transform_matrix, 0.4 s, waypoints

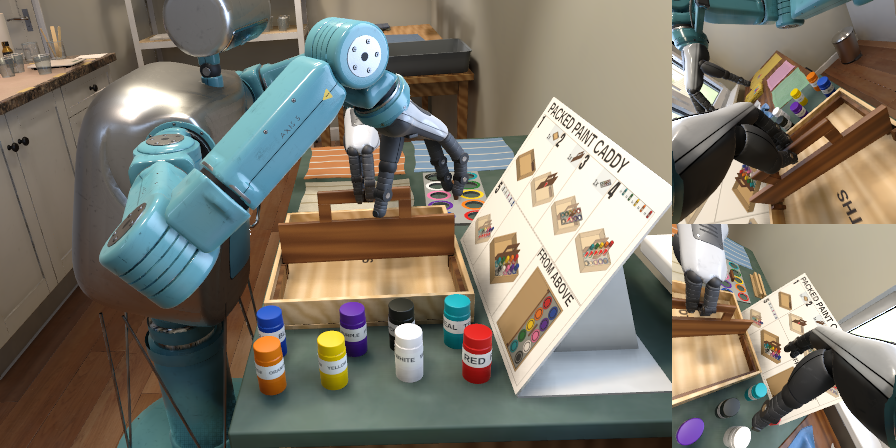R 483 -364 223, 0 0 -100, 82 57 0, 96, tips 15 -12 123, 21 106 124, 4 106 125. L 412 -187 158, 3 -7 -100, -7 99 -7, 2, tips 15 -37 124, 22 -53 126, 5 -55 126. Base. Camera 425 -1063 518, -6 90 -42, 100 4 -7
right matrix: -0.575 0.818 -0.001 0.483 0.818 0.575 -0.002 -0.364 -0.002 -0.002 -1.000 0.223; gripper: 0.096; thumb: 0.015 -0.012 0.123; index: 0.021 0.106 0.124; middle: 0.004 0.106 0.125
left matrix: -0.997 -0.070 0.030 0.412 -0.072 0.995 -0.072 -0.187 -0.025 -0.074 -0.997 0.158; gripper: 0.002; thumb: 0.015 -0.037 0.124; index: 0.022 -0.053 0.126; middle: 0.005 -0.055 0.126
base: 0.000 0.000 0.000

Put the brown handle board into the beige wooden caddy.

right matrix: -0.575 0.818 -0.001 0.483 0.818 0.575 -0.002 -0.364 -0.001 -0.002 -1.000 0.223
left matrix: -0.997 -0.070 0.029 0.412 -0.072 0.995 -0.072 -0.187 -0.024 -0.074 -0.997 0.150; gripper: 0.000; thumb: 0.020 -0.071 0.106; index: 0.019 -0.028 0.113; middle: 0.005 -0.043 0.119
